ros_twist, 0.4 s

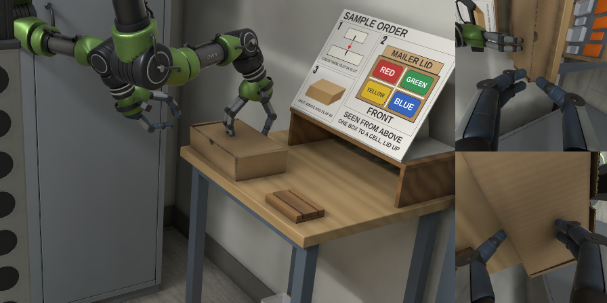R 536 -79 73, -14 0 -99, -96 23 14, 79, tips 0 -49 145, 12 45 146, -12 48 146. L 342 -14 111, 87 -8 -48, -48 1 -88, 14, tips 0 16 146, 12 -16 147, -12 -15 147. Base. Camera -434 -1483 706, 50 78 -38, 85 -52 7

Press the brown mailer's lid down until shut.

right_twist: {linear: {x: 0.000, y: 0.000, z: 0.015}, angular: {x: 0.00, y: 0.00, z: 0.00}}
right_gripper: {position: 0.076}
right_thumb: {thumb_x: 0.000, thumb_y: 0.004, thumb_z: 0.003}
right_index: {index_x: 0.000, index_y: -0.003, index_z: -0.001}
right_middle: {middle_x: 0.000, middle_y: -0.003, middle_z: -0.001}
left_twist: {linear: {x: -0.006, y: 0.015, z: 0.010}, angular: {x: 0.00, y: 0.00, z: 0.00}}
left_gripper: {position: 0.025}
left_thumb: {thumb_x: 0.000, thumb_y: 0.023, thumb_z: 0.000}
left_index: {index_x: 0.000, index_y: -0.020, index_z: 0.000}
left_middle: {middle_x: 0.000, middle_y: -0.022, middle_z: 0.000}
cmd_vel: {linear: {x: 0.000, y: 0.000}, angular: {z: 0.000}}
